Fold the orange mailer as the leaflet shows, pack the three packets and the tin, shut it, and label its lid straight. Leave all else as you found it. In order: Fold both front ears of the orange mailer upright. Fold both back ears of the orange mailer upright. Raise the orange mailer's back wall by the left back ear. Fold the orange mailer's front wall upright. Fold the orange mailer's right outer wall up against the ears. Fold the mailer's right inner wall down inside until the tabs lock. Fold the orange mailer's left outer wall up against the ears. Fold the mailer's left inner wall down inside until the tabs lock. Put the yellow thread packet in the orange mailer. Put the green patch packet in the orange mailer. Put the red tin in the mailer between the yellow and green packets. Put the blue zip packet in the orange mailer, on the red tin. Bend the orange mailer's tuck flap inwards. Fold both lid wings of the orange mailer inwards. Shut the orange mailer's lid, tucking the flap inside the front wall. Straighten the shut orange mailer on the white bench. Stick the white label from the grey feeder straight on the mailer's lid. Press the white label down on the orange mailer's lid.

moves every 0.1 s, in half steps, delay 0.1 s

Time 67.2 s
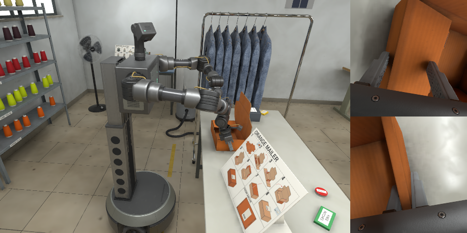C527 R589694525537593499499499400009e539596480 L586681581528594478502477403062e555593651

L503520497537500500500
L503524497534500500493
L508536500523500500500
L514552500508500500492
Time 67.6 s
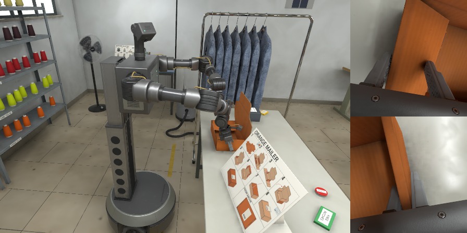C527 R589694525537593499499499400009e539596480 L587684582527596500503500400054e556592634

L520562503
L521564502500500500492
L516544504500500500500
L508528503500500500483
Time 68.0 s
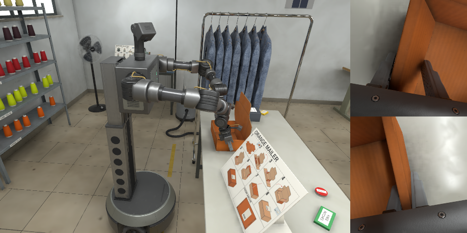C527 R589694524537593499499499400009e539596480 L590694583527596500502500400043e556598633

L504514507
L501508504500500500490
L501508510500500500490
L501506516503500500490
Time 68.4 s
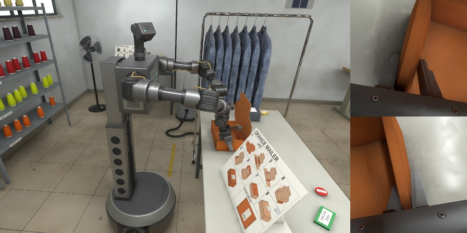C527 R589694524537593499499499400009e539596480 L590694584527596499502498400029e556598636

L501506518503500500490
L503506520506498500490
R504516504 L503506517506498500490
L504506513507498502490
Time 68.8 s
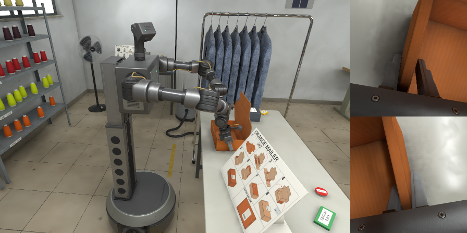C527 R589694525537593500500500400009e539596480 L590694586528596498502497400023e556598638

L503506511507500502490
L504508510506500500490
L504508507504498501490
L504508507506498503491
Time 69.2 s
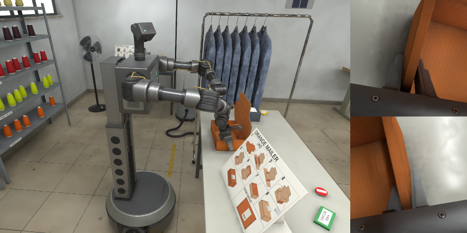C527 R589694525537593499500500400009e539596480 L590694586528596498502497400018e556598639

R503516500 L504508504507498502491
L504508504506498500491
hold
hold
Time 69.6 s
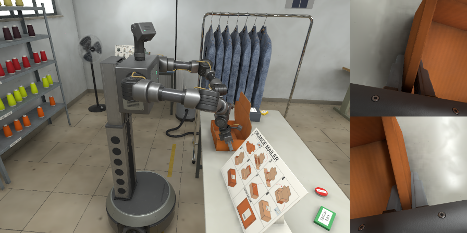C527 R589694525537593500500500400009e539596480 L590694587528596499502499400015e556598638

hold
hold
L504504504
L504500504
hold
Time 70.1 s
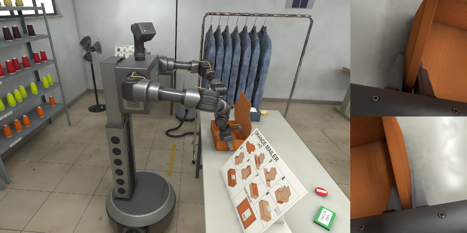C527 R589694525537593499500500400009e539596480 L590694587528596499502499400014e556598638

L504500501501498501494
L503500500501498501494
L503500500501498501494
L501502499501498501495
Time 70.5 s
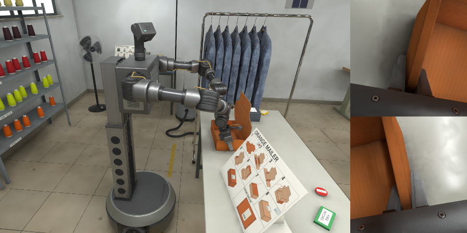C527 R589694525537593499499500400009e539596480 L590693587527596500502499400010e556598638

L503502497501498501495
L503502497501498501495
hold
hold
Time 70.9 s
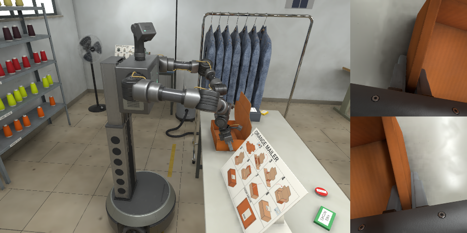C527 R589694525537593499499500400009e539596480 L590693587527596501502500400009e556598638

L503512497500498494500
L504522499499498487500
L506528497500498480500
L503534497502498479500
L501534499500498486500
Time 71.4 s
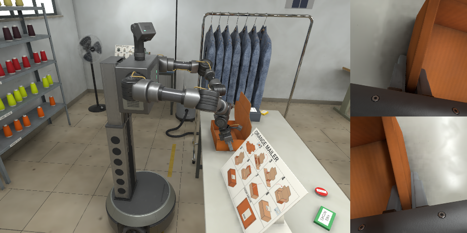C527 R589694525537593499499500400009e539596480 L591694587535594500501500400010e556599638

L499532499
hold
hold
hold
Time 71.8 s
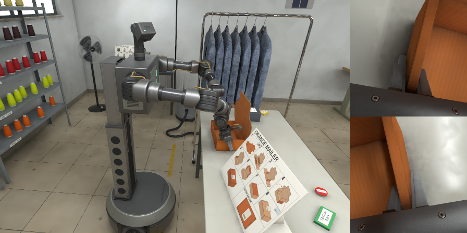C527 R589694525537593499499500400009e539596480 L591694587537593500501500400010e556599639

R504512501502498493517 L499526499500498494516
R503504500500498494518 L497518497501498496518
R503480500500496497500 L490490498500498500500e500482494
R501452499500496503507 L482456498500498503513
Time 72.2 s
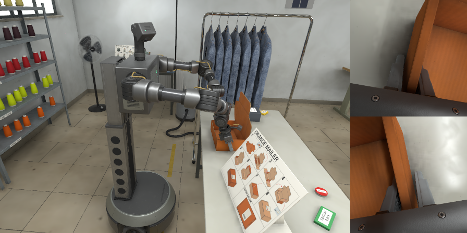C527 R589694525536593500500500400027e539596480 L590694587536593500501500400023e556599639

R496428499500496506500 L482426501500496503500
R486418497500496506500e496436493 L476414504500498506500
R482416498500498506500 L476414507500498506500
R482422498500500506500 L479422507501500504500
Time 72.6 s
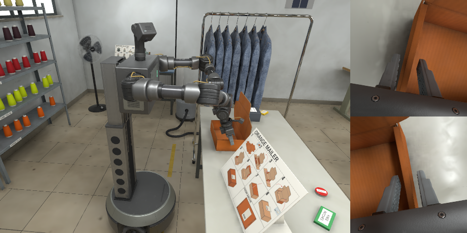C527 R588680524533594501503500400028e538587478 L586681587532595500502499400029e556589640

R487452498500500506500 L489450503501500504500
R494482497
hold
R501502499
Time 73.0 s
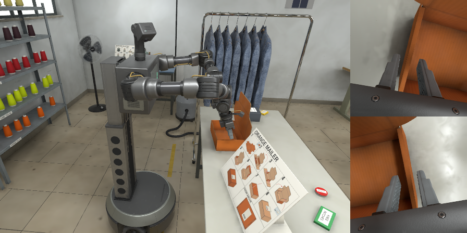C527 R586672524530595501503500400028e536579476 L584672588530595501502500400029e555582642

hold
hold
hold
R496500499 L497498500
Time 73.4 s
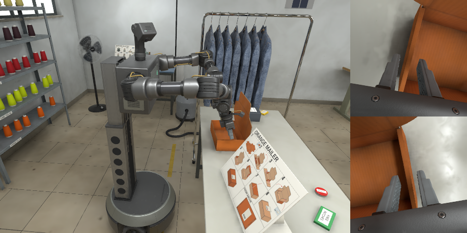C527 R586672524530595501503500400028e537579476 L584672588530595501502500400029e555582642

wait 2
R499500501
R499500501
hold
R492486489500498500510 L497486508500496500508e497480503
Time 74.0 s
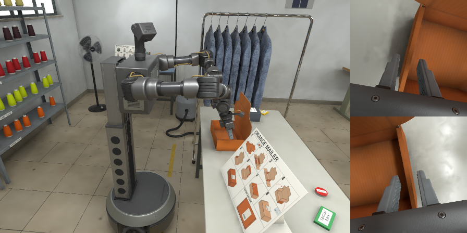C527 R585672524530595501503500400028e536579476 L584672588530595501502500400029e555582642

R472452460500492503500 L490448530500486503500e488438520
R456420434499488504519 L482410551499476504515e478408538
R444404420498486507500 L477390562498472507500e468392548
R442404420498484507511 L477390565498472507507e460392548
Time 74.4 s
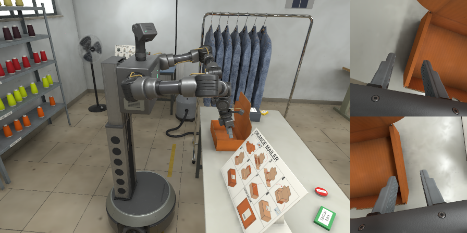C527 R580662515529596502508499400047e529569464 L582660594528596503513499401045e551567648

R444404420498484507500 L481392566498472507500e451390545
R447406420498484507509 L481394566498472507508e447402543
R447404420500486508500 L479392565498470507500e443410545
R444404420500486508508 L478392563498470507507e437416542
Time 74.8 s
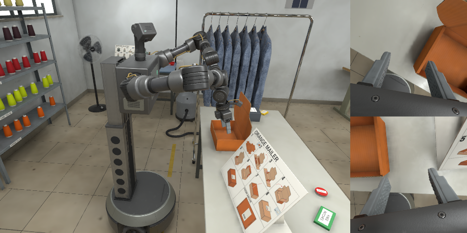C527 R569643499524597504519499402065e514558448 L578639607524597506532499405060e541547657

R444404420498484507500e413448448 L478390563498472507500e436424540
R446404419498484507509e410440459 L479392565500472508507e434428536
R446404419497484508500e408438469 L479392565500472508500e428424526
R453418432498488507500e421444482 L484408555498476507500e435436516
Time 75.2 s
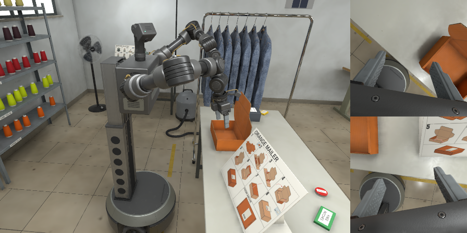C527 R558624483519598506529500404082e496547439 L574618620518598509549499413074e528532664

R471450459 L490444532499486504500e459462509
R490482484500498503500
R503500497 L503500503501498501500
hold
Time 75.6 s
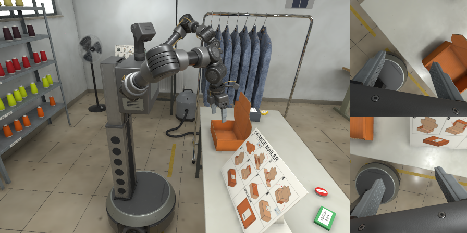C527 R553615476517598506533500406082e490543438 L571608625515598510557500418074e523527665

hold
hold
L494498500
R497496500 L497498500
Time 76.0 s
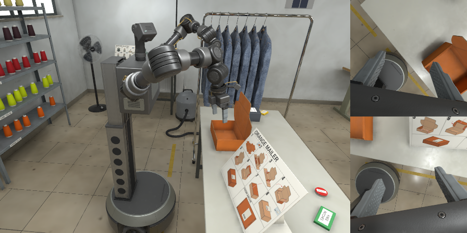C527 R553615476516598506533500406082e490543438 L572608625514598510557500418074e523527665

hold
hold
hold
hold
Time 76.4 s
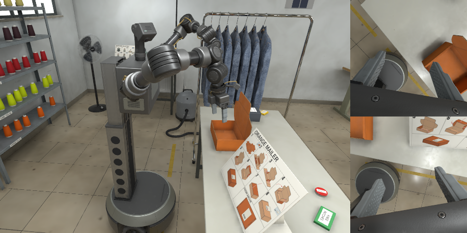C527 R553615476516598506533500406082e490543438 L572608625514598510557500418074e523527665

B500500499
B500500493
B500500483
B500500473
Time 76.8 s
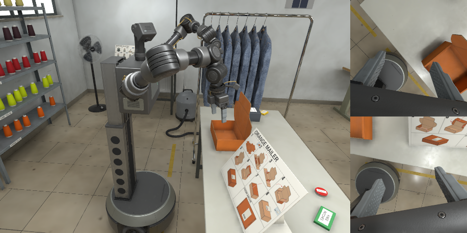C527 R551615474516598505531500405082e487543437 L573608623514598510555500417074e525527663

L499500496 B500500463
B500500454
R497500497 B500500446
R497500497 L500498497 B500500440
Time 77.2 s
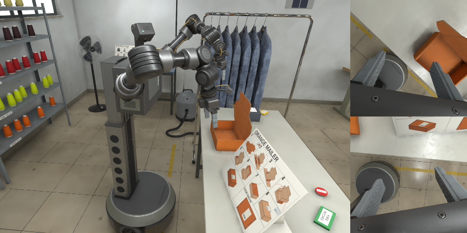C527 R537615459517598503518500402082e468543431 L578608604516598508544500410074e536527651

B500500433
B500500427
B500500425
R497500500 B500500421
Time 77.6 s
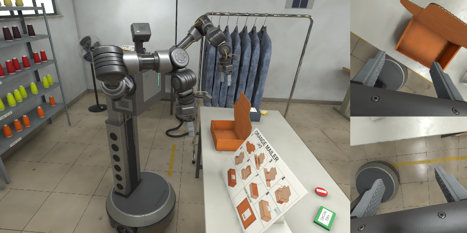C527 R510615440517598500497500400082e437543428 L582608573517598504524500403074e550527628

B500500419
B500500419
B500500420
B500500424
